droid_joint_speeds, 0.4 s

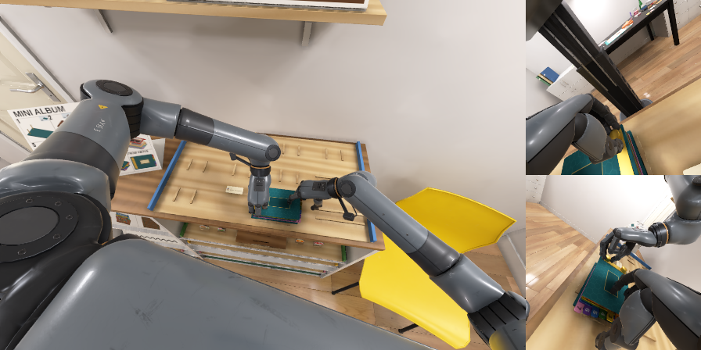R joints 26 39 -51 102 77 -53 -49, 457 -12 58, 0 15 -99, -1 99 15, 47, tips 17 3 123, 27 90 124, 6 44 75, -13 40 67. L joints 67 53 -93 103 114 -71 -111, 389 141 69, 0 0 -100, 95 30 0, 13, tips 17 -32 123, 25 -62 124, 6 -61 124, -13 -42 58. Torso joints 823. Base. Head 19 56. Camera 117 22 706, 53 18 -83, 32 -95 0

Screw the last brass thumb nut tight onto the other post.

[0.00, 0.00, 0.00, 0.00, 0.00, 0.00, 0.00, 0.54, 0.000, 0.000, 0.000, -0.002, -0.001, 0.001, 0.000, 0.000, 0.000, 0.000, 0.000, 0.000, 0.08, -0.23, -0.07, -0.06, -0.21, -0.38, -0.48, 1.00, 0.001, -0.006, -0.002, 0.000, 0.000, 0.000, 0.000, 0.000, 0.000, 0.000, -0.002, 0.000, 0.000, 0.000, 0.000, 0.000, 0.00, 0.00]
